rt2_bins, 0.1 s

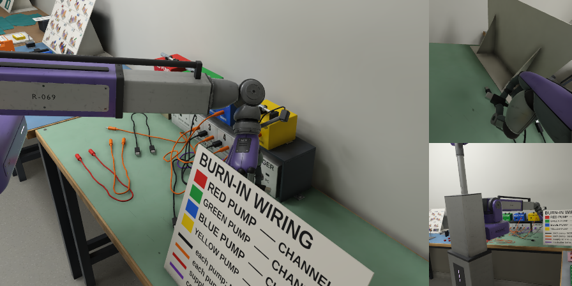R 691 -97 913, 20 -12 -97, -53 -85 0, 0, tips 18 35 104, 19 60 104, 7 32 69, -8 28 64, -17 31 56. Base. Camera 443 -879 1530, 16 84 -51, 98 -19 -1

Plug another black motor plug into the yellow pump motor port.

0 125 136 137 129 128 143 255 128 128 127 128 128 128 128 128 128 128 128 128 128 128 128 128 128 128
